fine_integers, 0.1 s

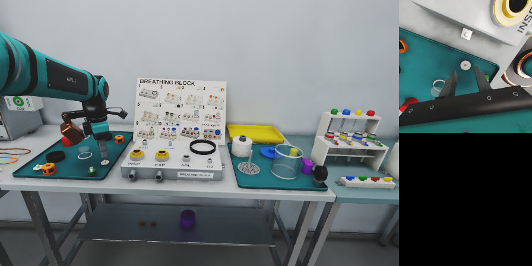R 631 -115 60, 0 0 -100, -96 -28 0, 40. Camera -76 -241 436, 86 -29 -41, -30 -95 4
63135,-11527,5972,25131,-18844,61,3988

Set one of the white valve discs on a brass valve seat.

63114,-11494,5480,25136,-18844,57,3988
